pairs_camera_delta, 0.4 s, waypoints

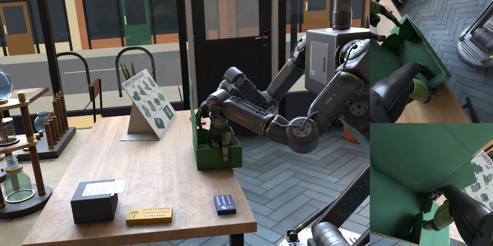R 106 11 1510, 6 96 28, -100 4 7, 66, tips 15 6 124, 24 87 125, 6 88 125, -10 40 66, -21 39 59. L 144 129 1301, 8 99 -9, 0 -9 -100, 28, tips 16 -32 122, 23 -75 125, 6 -74 124, -10 -41 62, -22 -39 56. Base. Camera 1329, -7 -95 -29

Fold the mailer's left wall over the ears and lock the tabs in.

R: position x=+2 y=+9 z=+3 rotation rx=+0.4 ry=-0.2 rz=+0.3 grip=+4 thumb thumb_x=+1 thumb_y=-4 thumb_z=+0 index index_x=+0 index_y=+0 index_z=+0 middle middle_x=+0 middle_y=+1 middle_z=+0 ring ring_x=+0 ring_y=+0 ring_z=+0 little little_x=+0 little_y=+0 little_z=+0 | L: position x=+0 y=+1 z=+0 rotation rx=-0.2 ry=+0.0 rz=+0.0 grip=-22 thumb thumb_x=+1 thumb_y=-15 thumb_z=-4 index index_x=+0 index_y=+8 index_z=-1 middle middle_x=+0 middle_y=+10 middle_z=-2 ring ring_x=+0 ring_y=-1 ring_z=-1 little little_x=+1 little_y=-1 little_z=-1 | base forward=+0 left=+0 turn_left=+0.0
